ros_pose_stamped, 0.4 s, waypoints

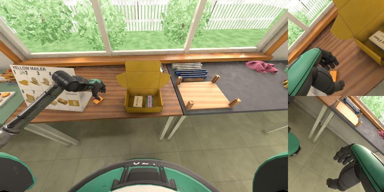R -187 -504 952, -1 0 -100, 100 4 -1, 52, tips 15 13 125, 21 80 125, 4 81 125, -12 81 121, -27 83 109. L 457 248 961, 0 -1 -100, -99 14 0, 42, tips 15 -18 124, 21 -75 125, 4 -75 126, -12 -75 121, -28 -78 110. Base. Head 0 48. Camera 97 0 1387, 64 0 -77, 0 -100 0
right_pose: {position: {x: -0.1874, y: -0.5042, z: 0.9518}, orientation: {x: -0.691, y: -0.722, z: 0.002, w: 0.005}}
right_gripper: {position: 0.0520}
right_thumb: {thumb_x: 0.0148, thumb_y: 0.0134, thumb_z: 0.1248}
right_index: {index_x: 0.0211, index_y: 0.0803, index_z: 0.1254}
right_middle: {middle_x: 0.0044, middle_y: 0.0805, middle_z: 0.1252}
right_ring: {ring_x: -0.0120, ring_y: 0.0813, ring_z: 0.1212}
right_little: {little_x: -0.0272, little_y: 0.0826, little_z: 0.1095}
left_pose: {position: {x: 0.4573, y: 0.2482, z: 0.9606}, orientation: {x: 0.656, y: -0.755, z: 0.000, w: 0.004}}
left_gripper: {position: 0.0420}
left_thumb: {thumb_x: 0.0147, thumb_y: -0.0183, thumb_z: 0.1241}
left_index: {index_x: 0.0211, index_y: -0.0755, index_z: 0.1254}
left_middle: {middle_x: 0.0041, middle_y: -0.0751, middle_z: 0.1255}
left_ring: {ring_x: -0.0123, ring_y: -0.0755, ring_z: 0.1212}
left_little: {little_x: -0.0278, little_y: -0.0778, little_z: 0.1096}
base: {forward: 0.0000, left: 0.0000, turn_left: 0.000}
head: {pan: -0.001, tilt: 0.839}

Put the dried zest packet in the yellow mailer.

right_pose: {position: {x: -0.1881, y: -0.5042, z: 0.8756}, orientation: {x: -0.692, y: -0.722, z: 0.002, w: 0.005}}
right_gripper: {position: 0.0522}
right_thumb: {thumb_x: 0.0152, thumb_y: 0.0131, thumb_z: 0.1248}
right_index: {index_x: 0.0211, index_y: 0.0804, index_z: 0.1255}
right_ring: {ring_x: -0.0119, ring_y: 0.0804, ring_z: 0.1213}
right_little: {little_x: -0.0276, little_y: 0.0826, little_z: 0.1095}
left_pose: {position: {x: 0.4578, y: 0.2485, z: 0.8884}, orientation: {x: 0.657, y: -0.754, z: 0.002, w: 0.002}}
left_gripper: {position: 0.0423}
left_thumb: {thumb_x: 0.0148, thumb_y: -0.0184, thumb_z: 0.1242}
left_middle: {middle_x: 0.0041, middle_y: -0.0750, middle_z: 0.1255}
left_ring: {ring_x: -0.0123, ring_y: -0.0762, ring_z: 0.1211}
left_little: {little_x: -0.0279, little_y: -0.0779, little_z: 0.1096}
base: {forward: -0.0001, left: -0.0001, turn_left: -0.001}
head: {pan: -0.003, tilt: 0.839}
